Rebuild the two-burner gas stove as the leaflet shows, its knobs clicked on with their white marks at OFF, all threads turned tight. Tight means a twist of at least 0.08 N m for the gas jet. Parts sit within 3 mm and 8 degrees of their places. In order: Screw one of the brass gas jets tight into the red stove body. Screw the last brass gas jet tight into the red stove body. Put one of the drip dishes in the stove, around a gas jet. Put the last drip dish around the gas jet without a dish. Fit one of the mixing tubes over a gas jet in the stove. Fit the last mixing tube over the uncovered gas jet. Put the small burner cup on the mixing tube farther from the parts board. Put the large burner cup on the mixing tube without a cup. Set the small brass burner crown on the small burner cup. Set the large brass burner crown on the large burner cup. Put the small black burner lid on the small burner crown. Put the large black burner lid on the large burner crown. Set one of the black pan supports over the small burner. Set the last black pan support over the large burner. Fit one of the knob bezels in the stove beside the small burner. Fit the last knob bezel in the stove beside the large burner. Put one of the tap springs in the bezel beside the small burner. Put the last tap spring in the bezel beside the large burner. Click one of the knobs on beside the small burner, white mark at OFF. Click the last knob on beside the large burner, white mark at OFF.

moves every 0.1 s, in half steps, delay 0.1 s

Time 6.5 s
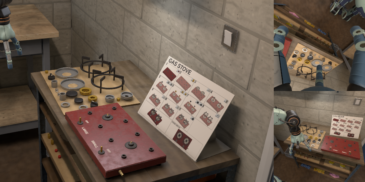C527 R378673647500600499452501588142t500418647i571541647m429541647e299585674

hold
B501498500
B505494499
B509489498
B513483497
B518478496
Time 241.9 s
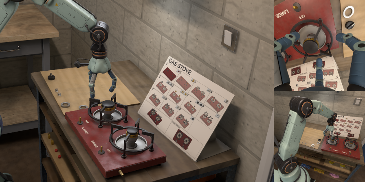C527 R473702649502600500542500591082t500445647i540523647m461523647e395599649

R468500546501516502500t500508500i490494500m509495500
R469502543501514502500t500509500i495498500m504498500
R470506542500514500500t500512500i496498500m504498500
R472510541500516500500t500512500m502499500
R473516539501516502500t500506499i489493497m511494497
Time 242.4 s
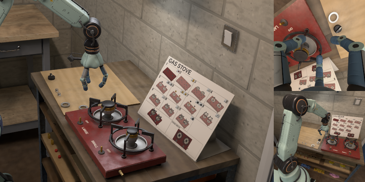C527 R465703661502600500555499584058t500461647i531518647m469518647e389596653

R473524536501516502500t500504500i499499500m501500500
R476530534500516500500
R480532528498516501500
R481540524501516502500
R484546522501516502500m499500500
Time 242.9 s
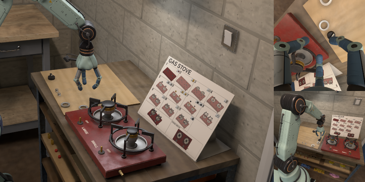C527 R458712670501600499567500574053t500465647i530517647m470518647e390597656

R489546518500514500500
R491550514500514500500
R492550509500512500500
R495550507500510500500
R498546504502508499500
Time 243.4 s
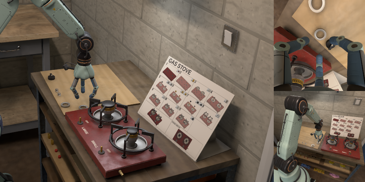C527 R456726673501600499576500565053t500465647i530517647m470517647e396601659

R498540501500506500500
R498530501500504500500
R498526501
R500520500
R500514500
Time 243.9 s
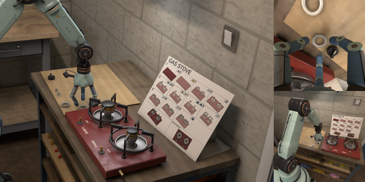C527 R456734674501600499578500563053t500465647i530517647m470517647e401605661

R500506500
hold
hold
R500508500
R500518500
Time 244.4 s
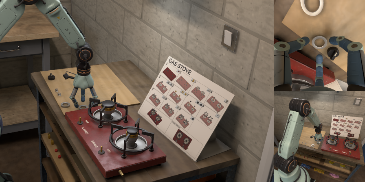C527 R456736674501600499578500563053t500465647i530517647m470517647e402606661

R500520500
R500518500
hold
hold
hold
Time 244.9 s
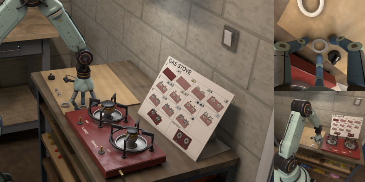C527 R456739674501600499578500563053t500465647i530517647m470517647e404608661

Rt500505500i495498500m504498500
hold
Rt500505500i495497500m504498500
Rt500505500i496497500m504497500
Rt500505500i496497500m504497500
Rt500505500i495497500m504497500
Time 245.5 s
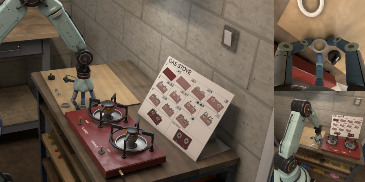C527 R456739674501600499578500563039t500473647i524514647m476514647e404608661

Rt500501500i499500500m502499500
Rt500504498i495497498m505498498
Rt500508497i490494496m510495496
Rt500511496i486492494m513493495
Ri487492494m512493495
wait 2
R500482500
R502458499
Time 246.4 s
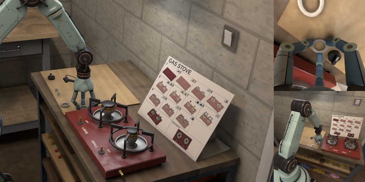C527 R456738674501600499578500563035t500475647i522513647m477513646e403607661

R500428497
R502408493
R505400485
R507402475500502500500
R511412461
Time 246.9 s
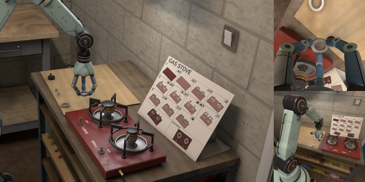C527 R457714670501600500578499562035t500475647i522513647m477513646e390597656

R515432447498504501500
R521458429
R524482415500504500500
R528496407500504500500
R530500400498504501500
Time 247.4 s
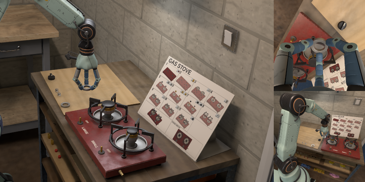C527 R462703650501600500580499560035t500475647i522513647m477513646e388595649

R530500397498504501500
R528500398
R530500400499504498500
R528502398
R528502398497504500500
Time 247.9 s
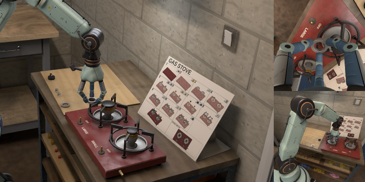C527 R470703622500600500582500557035t500475647i522513646m477513646e396599640

R530502400497504500500
R530504400499504498500
R528508398499504498500
R528516398
R528526404499502498500
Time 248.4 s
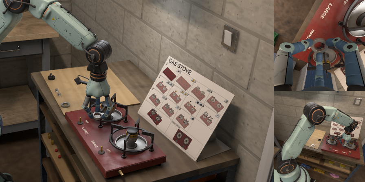C527 R478705594500600500584500554035t500475647i522513646m477513646e405608627

R526538411499504498500
R522550425
R515564450
R509570474
R503556492
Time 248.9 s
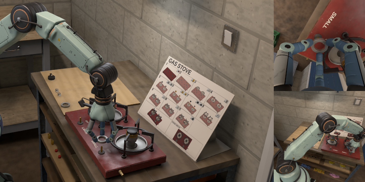C527 R483720576500600500585500553035t500475647i522513646m477513646e414621616

R499538498
R498520501
R500506500500502500500
hold
hold
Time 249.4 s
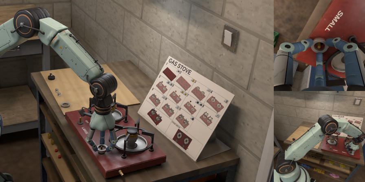C527 R483725576500600499585500552035t500475647i522513646m477513646e415623615

R500508500
R498516501498500501500
R498518501
R500512500
R500506500
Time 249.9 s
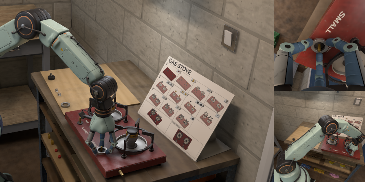C527 R483728576500600499585501552035t500475647i522513646m477513646e416624615

hold
hold
hold
Rt500505498i494496498m506496498
Rt500501500i499500500m501500500
Rt500498500i502501500m498501500
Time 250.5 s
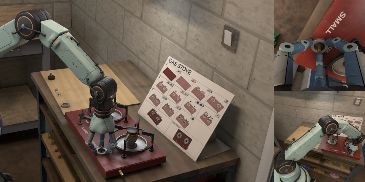C527 R483729576500600499585501552037t500474647i523513647m477513647e417624615

R500498500t500496500i503502500m497502500
Rt500492500i507504500m493504500
Rt500493500m495503500
hold
R500498500m499501500
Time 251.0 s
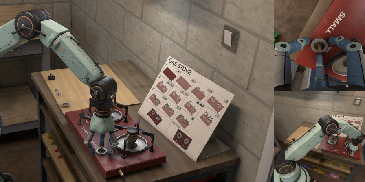C527 R483728576500600499585501552053t500466647i530517647m470517647e416624615

R501482502
R498464507
R487454525
R475454548
R467462571
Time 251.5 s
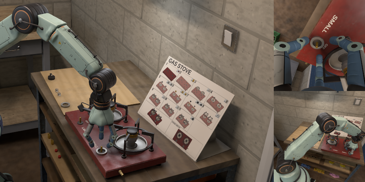C527 R480719582500600498585501552054t500465647i530518647m470517647e412617619

R460472585500500500500
R457482591
R454490593
R454496593501502502500
R455498595
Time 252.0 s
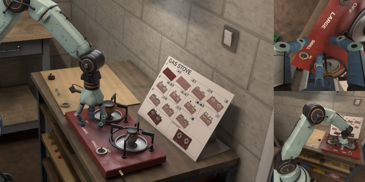C527 R468715607501600498586500552054t500465647i530518647m470517647e401603633

R455498595501502502500
R455498595
R455500595
R455500595
R455500595503502500500
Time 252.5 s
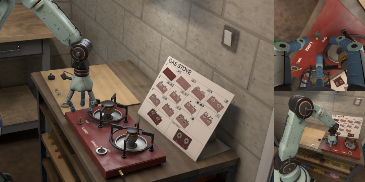C527 R456715633501600498586500551054t500465647i530518647m470517647e390596644

R455502595
R454504593501502502500
R454506593
R457512593
R458520589503502500500
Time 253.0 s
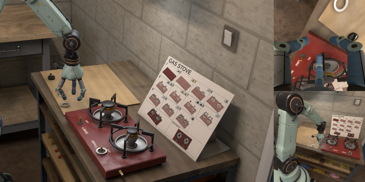C527 R443716659501600498587500549054t500465647i530518647m470517647e382593652

R460532585
R463546580
R473560561
R482568540
R491556521
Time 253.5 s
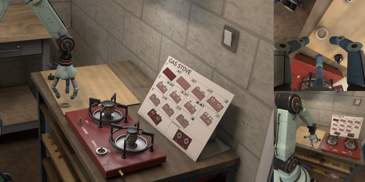C527 R435730677501600499587500549054t500465647i530518647m470517647e387597660

R497538505
R500520500
hold
R500500500
hold
R500502500
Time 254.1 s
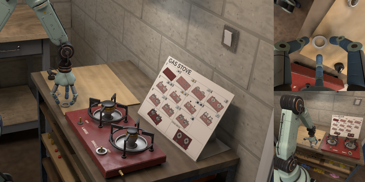C527 R435735678501600500587500549054t500465647i530518647m470517647e391599662

R500510500
R500518500
R500520500
R500516500
R500508500
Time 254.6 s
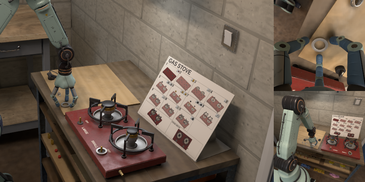C527 R435739678501600500587500549054t500465647i530518647m470517647e394601663

hold
hold
R500502500t500506500i495497500m505497500
hold
Rt500506500m505497500
Rt500506500i495497500m505497500
